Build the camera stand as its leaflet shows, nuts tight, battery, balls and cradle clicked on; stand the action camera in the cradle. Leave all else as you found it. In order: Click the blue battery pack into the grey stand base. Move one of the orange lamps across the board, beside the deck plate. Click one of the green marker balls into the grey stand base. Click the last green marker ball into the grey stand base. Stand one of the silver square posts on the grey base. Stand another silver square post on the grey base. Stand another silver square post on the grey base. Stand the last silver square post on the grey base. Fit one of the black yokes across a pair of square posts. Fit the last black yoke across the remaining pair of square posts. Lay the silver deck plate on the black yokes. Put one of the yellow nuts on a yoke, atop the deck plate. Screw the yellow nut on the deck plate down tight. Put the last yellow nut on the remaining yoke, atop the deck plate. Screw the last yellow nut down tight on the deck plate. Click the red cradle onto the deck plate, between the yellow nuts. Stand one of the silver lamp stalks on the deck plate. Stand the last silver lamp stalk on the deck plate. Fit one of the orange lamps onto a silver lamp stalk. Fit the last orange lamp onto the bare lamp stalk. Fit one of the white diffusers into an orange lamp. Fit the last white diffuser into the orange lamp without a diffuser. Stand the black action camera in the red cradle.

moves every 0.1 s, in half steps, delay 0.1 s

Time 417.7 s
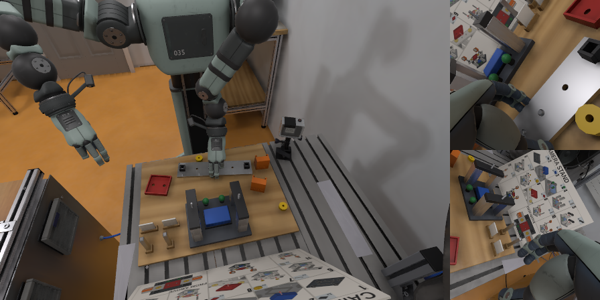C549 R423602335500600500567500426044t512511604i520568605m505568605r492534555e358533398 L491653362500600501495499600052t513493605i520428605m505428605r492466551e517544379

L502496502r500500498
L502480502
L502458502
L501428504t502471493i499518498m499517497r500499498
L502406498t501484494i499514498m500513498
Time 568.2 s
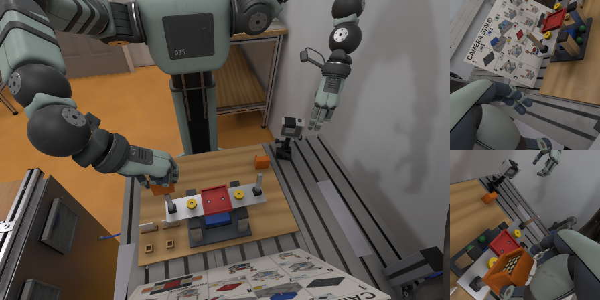C549 R467597310499600500598501521025t513514604i513565605m505538553r491535547e409529363 L561603365500600500532500595044t513489604i520432605m505432605r492466555e575512445

R500510498502504500500
R498508500
R498506502
R499506504
R500506502
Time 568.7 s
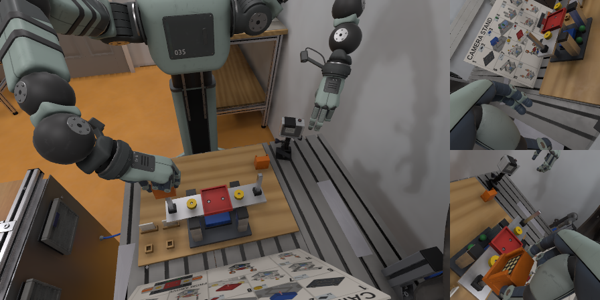C549 R468600310499600501598501519025t513514604i513565605m505538553r491535547e409530362 L561603365500600500532500595044t513489604i520432605m505432605r492466555e575512445

R498506502
R498508502
R497508503
R497506503
hold
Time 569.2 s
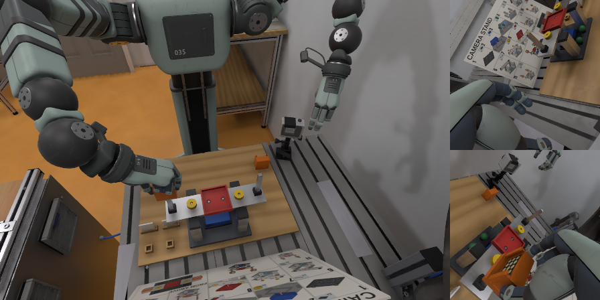C549 R468602310499600501598501519025t513514604i513565605m505538553r491535547e409531361 L561603365500600500532500595044t513489604i520432605m505432605r492466555e575512445

hold
Rt502517497i501484497r500501500
Rt500506499i500494499
Rt500499500i500501500r500499500
Rr500499500
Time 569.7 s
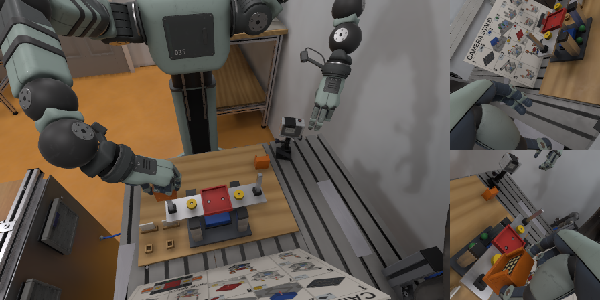C549 R468602310499600501598501519026t513513604i513566605m505538553r491536547e409531361 L561603365500600500532500595044t513489604i520432605m505432605r492466555e575512445

Rt500499500
Ri500501500
Rt500498500i500502500
Rt500498500i500502500
hold
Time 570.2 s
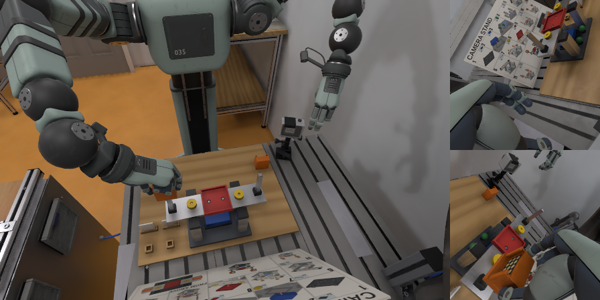C549 R468602310499600501598501519030t513511604i513568605m505538553r491535547e409531361 L561603365500600500532500595044t513489604i520432605m505432605r492466555e575512445

R498492502t500495500i500504500m500499504r500499503
R500484502i500504500m500500505r500499505
R501474504m500500505r500500506
R503468507t500499500i500501500m500500505r500500505
R506468511t500498500i500503500m500499504
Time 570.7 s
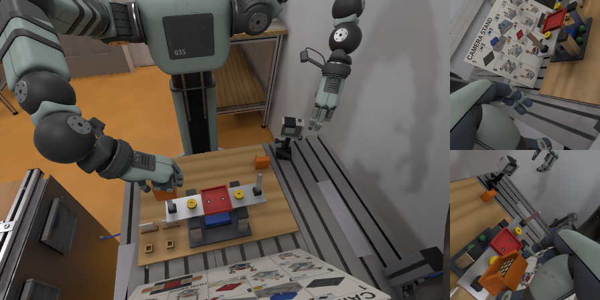C549 R468596310499600501598501519036t513506604i513572605m505537559r491534554e409529363 L561603365500600500532500595044t513489604i520432605m505432605r492466555e575512445

R510472519m500499504r500499502
R519478525i500502500
R526486530e499494504
R534500540e500496502
R541510546e507494504
